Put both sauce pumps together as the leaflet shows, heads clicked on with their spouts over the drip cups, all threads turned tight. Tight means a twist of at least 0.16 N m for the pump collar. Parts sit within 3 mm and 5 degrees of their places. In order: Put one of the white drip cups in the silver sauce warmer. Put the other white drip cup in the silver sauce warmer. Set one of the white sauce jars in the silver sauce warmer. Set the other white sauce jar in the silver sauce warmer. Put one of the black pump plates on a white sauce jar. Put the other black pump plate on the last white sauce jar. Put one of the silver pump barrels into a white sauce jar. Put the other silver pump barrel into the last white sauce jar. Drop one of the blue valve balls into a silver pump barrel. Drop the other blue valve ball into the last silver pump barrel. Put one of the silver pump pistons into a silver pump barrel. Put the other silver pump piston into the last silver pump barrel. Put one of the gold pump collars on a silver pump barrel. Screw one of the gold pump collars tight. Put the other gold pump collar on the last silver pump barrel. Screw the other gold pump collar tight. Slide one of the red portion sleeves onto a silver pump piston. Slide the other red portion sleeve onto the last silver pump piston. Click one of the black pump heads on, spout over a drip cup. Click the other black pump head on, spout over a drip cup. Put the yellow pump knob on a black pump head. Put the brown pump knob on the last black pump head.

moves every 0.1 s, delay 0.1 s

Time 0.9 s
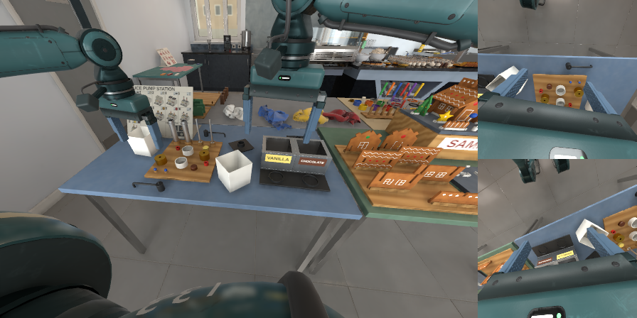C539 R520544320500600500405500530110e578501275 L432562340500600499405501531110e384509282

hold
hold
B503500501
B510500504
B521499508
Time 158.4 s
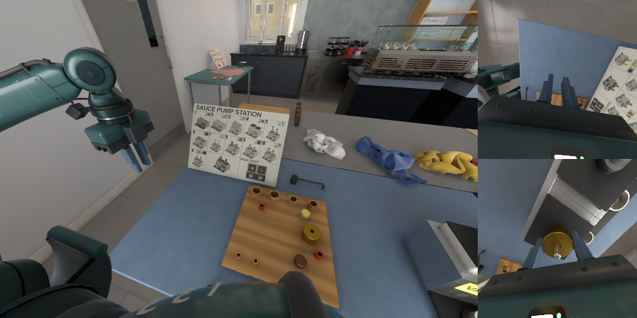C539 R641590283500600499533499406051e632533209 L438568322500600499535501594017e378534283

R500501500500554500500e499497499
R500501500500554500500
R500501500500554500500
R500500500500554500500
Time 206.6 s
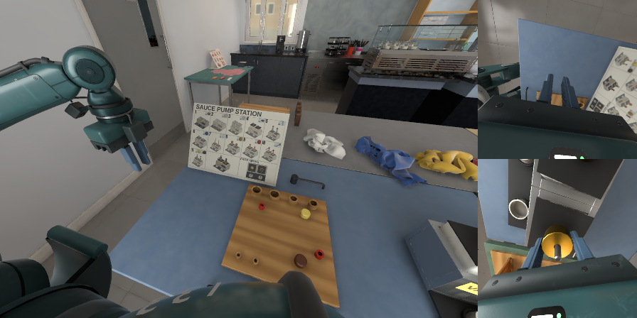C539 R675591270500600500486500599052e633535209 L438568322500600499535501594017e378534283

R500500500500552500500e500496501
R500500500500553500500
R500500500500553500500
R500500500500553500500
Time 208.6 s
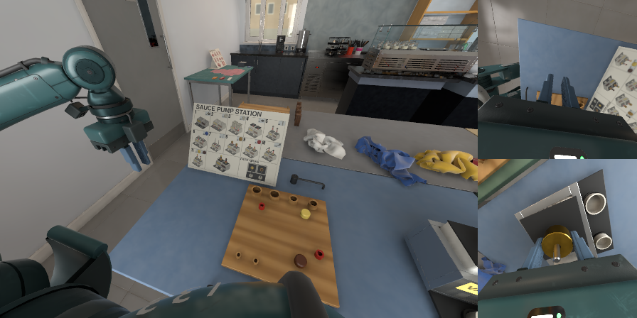C539 R675592270500600500432500426052e633534209 L438568322500600499535500594017e378534283

R500500500500553500500
R500500500500553500500
R500500500500554500500e500497501
R500500500500550500500
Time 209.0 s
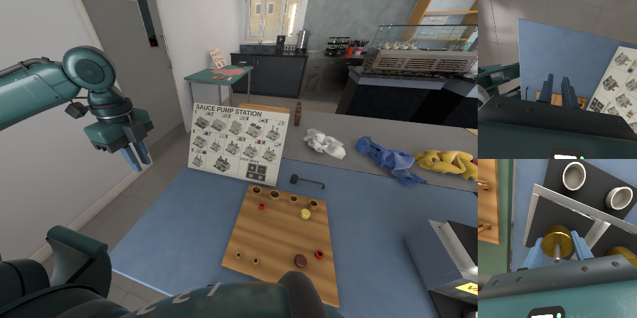C539 R675592270500600500401500487052e633535209 L438568322500600499535501594017e378534283

R500500500500531500500
R500500500500512500500
hold
hold
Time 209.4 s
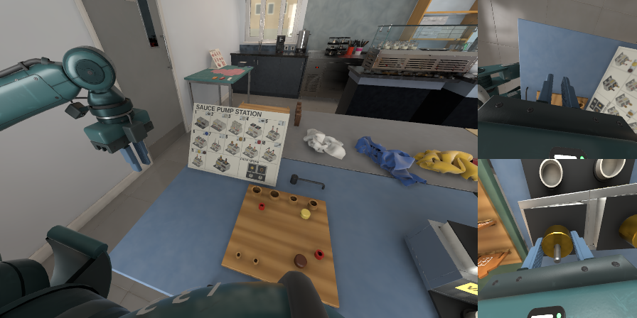C539 R675592270500600500403500525052e633534209 L438568322500600499535501594017e378534283

R500500500500499500510
R500500500500499500509
R500500500500500500500
hold
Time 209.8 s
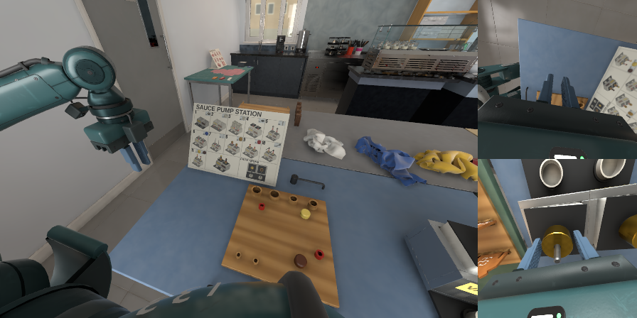C539 R675592270500600500403500524062e633534209 L438568322500600499535501594017e378534283

R500500500500496500500
R500500500500478500500
R500500500500458500500
R500500500500448500500
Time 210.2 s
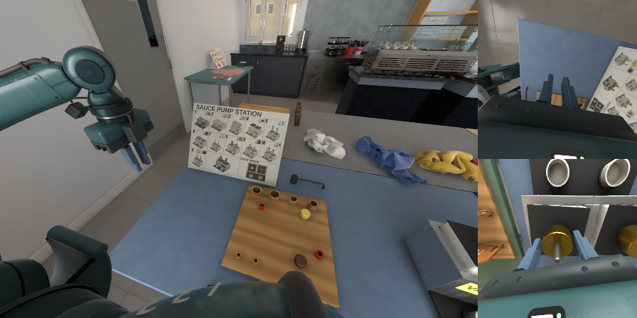C539 R675592270500600500400500502061e633534209 L438568322500600499535501594017e378534283

R500500500500446500500
R500500500500447500500
R500500500500446500500e499499499
R500500500501446500500
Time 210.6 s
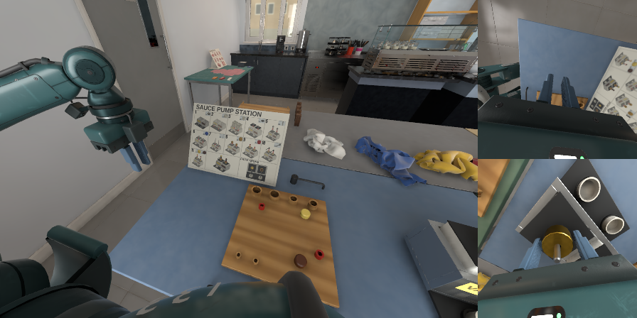C539 R675592270499600500436499423061e633535209 L438568322500600499535501594017e378534283

R500500500501446499500
R500500500500446499500
R500500500500446500500
R500500500500446500500e500496502
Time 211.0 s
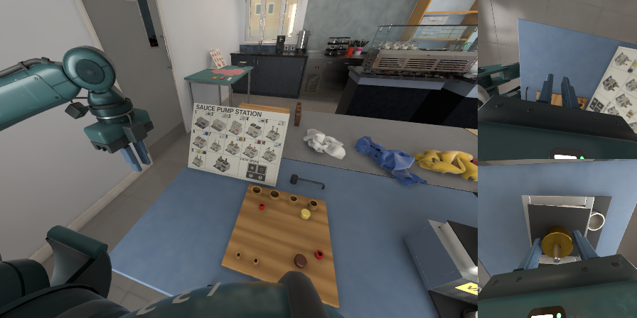C539 R675592270500600500510500400061e633535209 L438568322500600499535500594017e378534283

R500500500500446500500
R500499501500447499500
R500501500500447500500
R500501499500446500500
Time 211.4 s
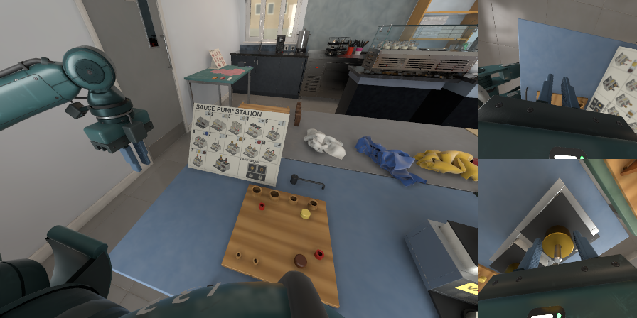C539 R675592270500600500572500430061e633534209 L438568322500600499535501594017e378534283

R500500500500446500500
R500500500500446500500
R500500500500446500500
R500500500501447500500
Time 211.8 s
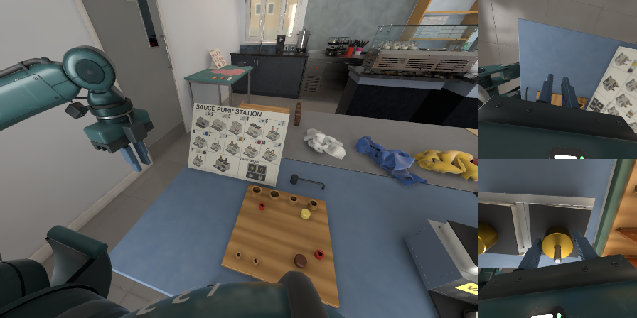C539 R675592270499600499600501503061e633535209 L438568322500600499535500594017e378534283

R500500500501446500500e500497500
R500500500500446500500
R500499501500446500500
R500500500500446500500
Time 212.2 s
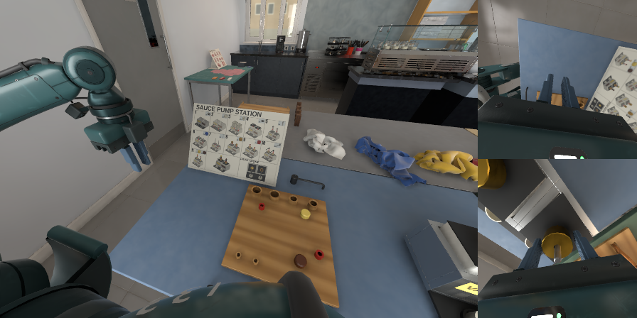C539 R675592270499600500568501574061e633535209 L438568322500600499535500594017e378534283

R500500500500446500500
R500500500500446499500
R500500500500446500500
R500500500500446500500
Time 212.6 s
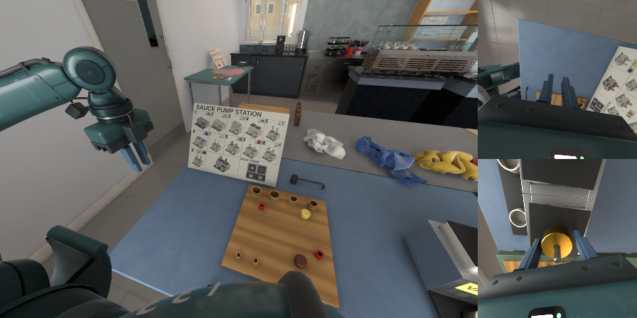C539 R675592270500600500494500600061e633535209 L438568322500600499535501594017e378534283

R500500500500450500500e500498501
R500500500500469500500
R500500500500488500500
hold
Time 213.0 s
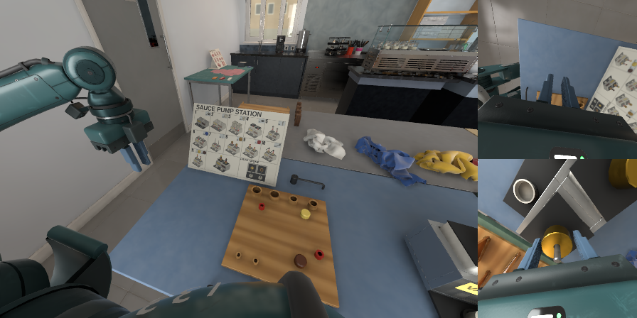C539 R675592270500600499440500580061e633535209 L438568322500600499535501594017e378534283

R500500500500500500495
hold
hold
R500500500500501500495
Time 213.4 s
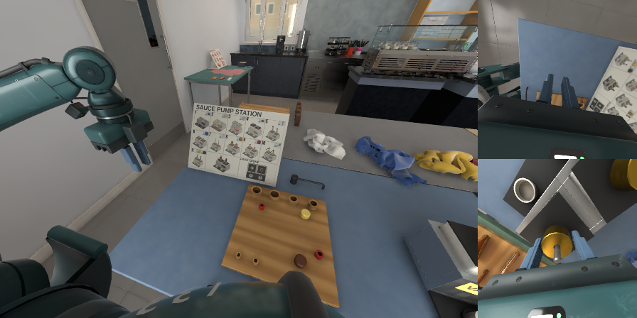C539 R675592270500600499440500580056e633535209 L438568322500600499535500594017e378534283

hold
R500500500500500500495
hold
hold
R500500500500504500500
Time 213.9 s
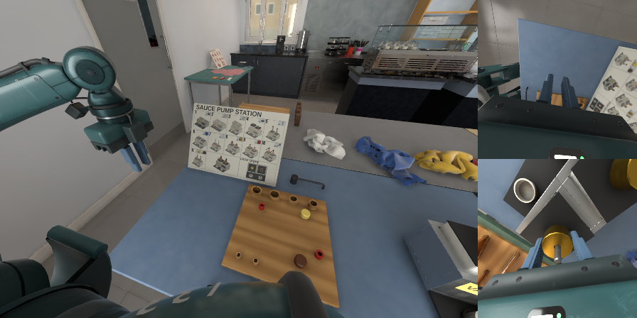C539 R675592270500600499440500580051e633535209 L438568322500600499535500594017e378534283

R500500500500522500500
R500500500500542500500
R500500500500551500500
R500500500500553500500
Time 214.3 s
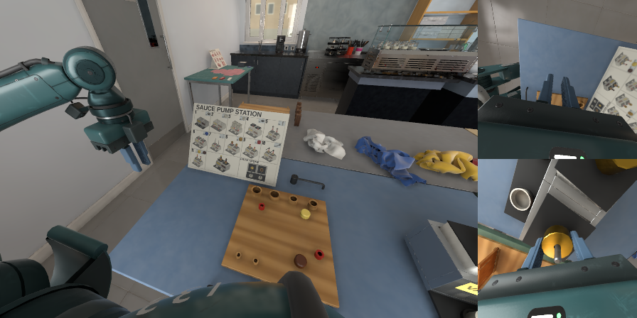C539 R675592270500600499468500595051e633535209 L438568322500600499535500594017e378534283

R500500500500554500500
R500500500500554500500e500498501
R500500500500554500500
R500500500500553500500
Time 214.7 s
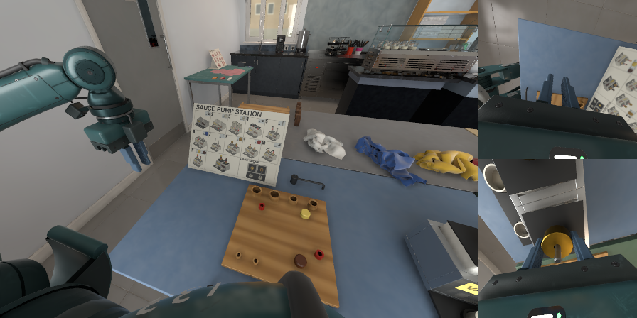C539 R675592270500600500554501584051e633535209 L438568322500600499535501594017e378534283

R500500500500553500500
R500500500500553500500
R500500500500553500500e500497501
R500500500500554501500
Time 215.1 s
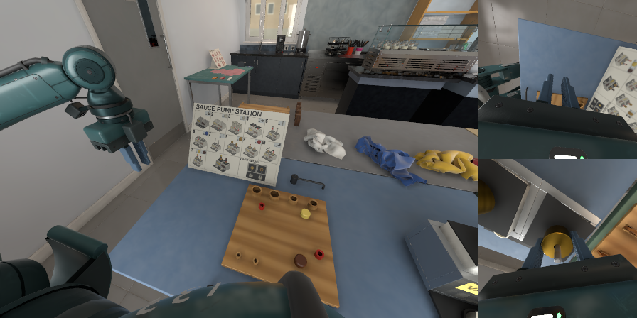C539 R675592270500600500598500522051e633535209 L438568322500600499535500594017e378534283

R500500500500554501500
R500500500500554500500
R500501500500553500500
R500500500500553500500
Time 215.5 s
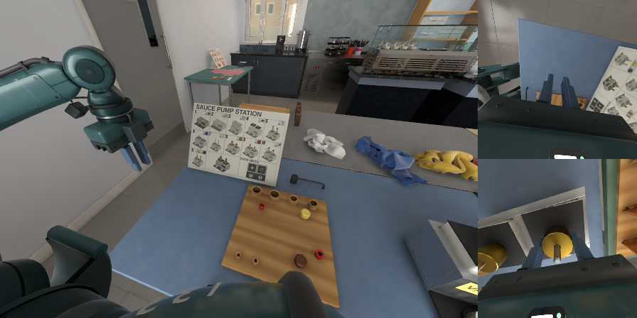C539 R675592270500600500584500445051e633535209 L438568322500600499535500594017e378534283

R500500500500553501500
R500500500500554501500e499497500
R500500500500554500500
R500500500500553500500
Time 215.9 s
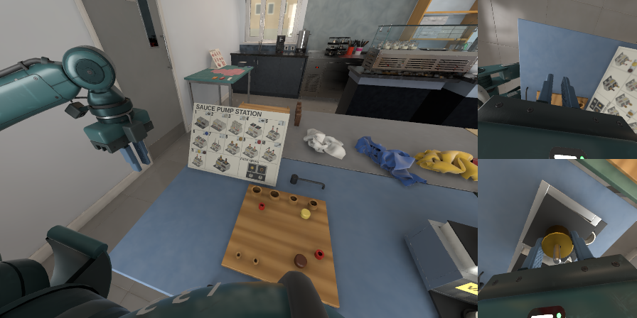C539 R675592270499600500529500404051e633535209 L438568322500600499535501594017e378534283

R500500500500553500500
R500500500500553500500
R500500500500554500500
R500500500500553500500e500496501
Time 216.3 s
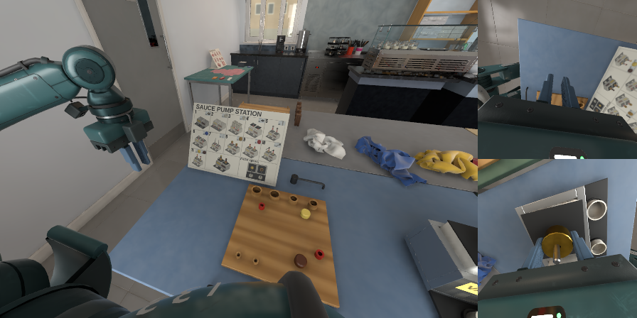C539 R675592270500600500453500412051e633535209 L438567322500600499535501594017e378534283

R500500500500553500500
R501500500500551500500
R500501500500533500500
R500501500500513500500
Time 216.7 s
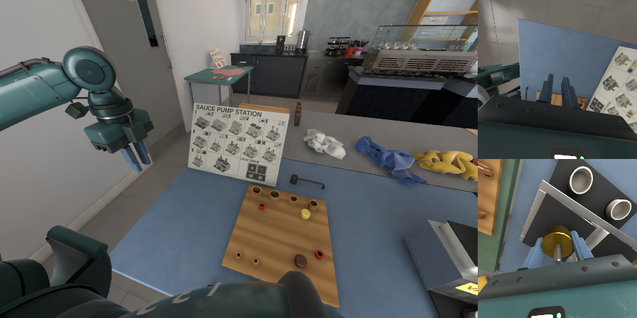C539 R675592270500600500403500475052e633534209 L438568322501600499535500594017e378534283

hold
hold
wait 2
R500500500500501500510
hold
